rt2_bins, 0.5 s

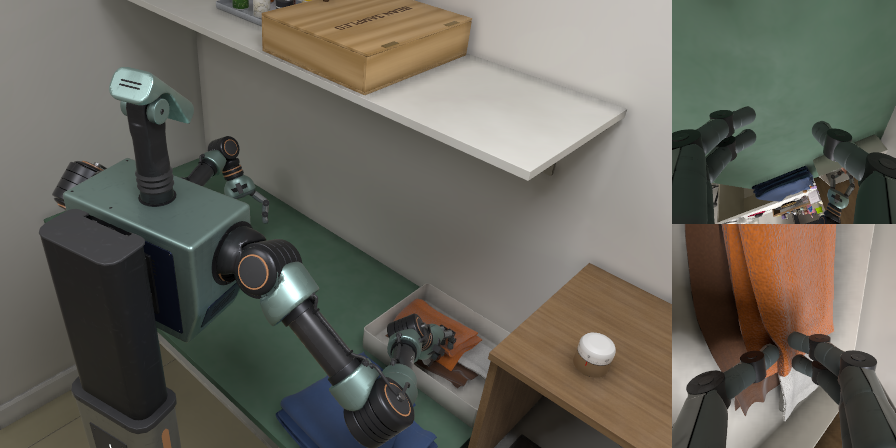R 475 -476 63, 68 -18 -71, 68 -18 71, 9, tips 0 -13 145, 12 12 147, -12 14 146. L 584 186 122, -11 -50 -86, 73 -62 27, 51, tips 0 34 145, 12 -33 147, -12 -34 147. Base. Camera -666 -780 1243, 71 39 -58, 51 -86 4

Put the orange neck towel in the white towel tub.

0 127 124 131 128 128 128 237 128 128 128 128 128 128 128 128 128 128 128 128 128 128 128 152 128 128 128 128 128 128 128 128 128 128 128 128
